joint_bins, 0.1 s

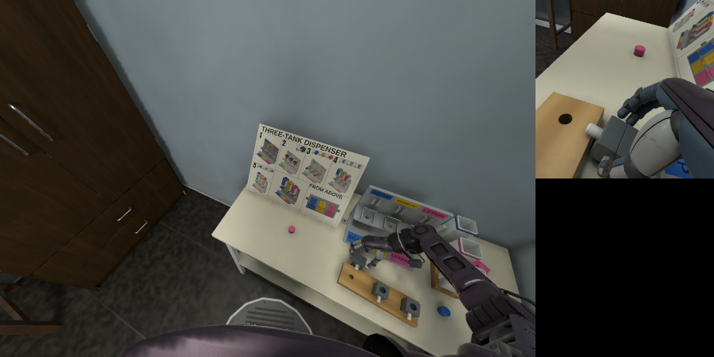R joints 20 50 -42 59 111 -72 -74, 345 -292 38, -41 24 -88, 50 87 0, 47, tips 12 9 105, 20 69 105, 5 69 105, -8 34 56, -18 33 50. Torso joints 796. Base. Head 7 52. Camera 125 5 729, 61 7 -79, 12 -99 0

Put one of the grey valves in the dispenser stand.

128 128 128 128 128 128 128 149 128 128 128 128 128 128 128 128 128 128 128 128 128 128 128 128 128 128 128 128 128
